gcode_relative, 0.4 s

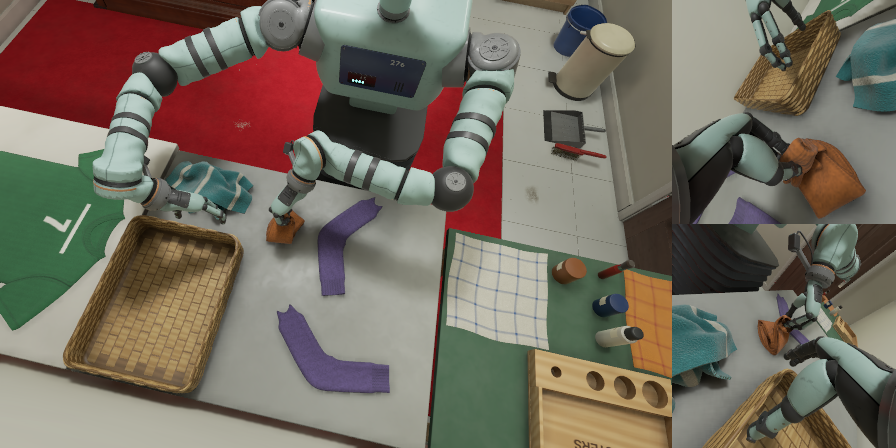R 492 -332 116, 0 1 -100, -18 98 1, 81, tips 12 -10 103, 18 89 104, 3 89 105. L 431 -156 75, 0 0 -100, -89 46 0, 0, tips 13 -28 105, 19 -40 105, 2 -38 105. Base. Camera 798 -2 883, -42 -3 -91, -20 98 6

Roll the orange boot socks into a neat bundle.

T1 G91 G1 X0.0 Y0.0 Z0.0 A0.0 B0.0 C0.0 S80.1
T2 G91 G1 X-14.1 Y3.6 Z-17.0 A0.0 B-0.1 C-0.3 S0.0
T2 M100 (thumb) -1.3 18.2 5.2
T2 M100 (index) 2.5 -20.7 6.4
T2 M100 (middle) -1.1 -15.9 3.3
